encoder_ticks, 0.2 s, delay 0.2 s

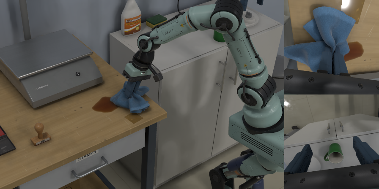R joints -24 5 -13 90 -20 81 12, 339 -215 1048, 0 0 -100, 0 100 0, 94. L joints 12 -1 -22 112 -30 38 -17, 262 481 908, 14 25 -96, -1 97 25, 8. Torso joints 275. Camera -879 1295 1941, 64 -49 -60, -59 -81 3
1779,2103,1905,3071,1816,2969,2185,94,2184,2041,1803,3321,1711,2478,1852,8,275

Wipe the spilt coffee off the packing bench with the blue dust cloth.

1779,2103,1905,3071,1816,2969,2185,94,2188,2052,1799,3330,1705,2456,1858,4,275
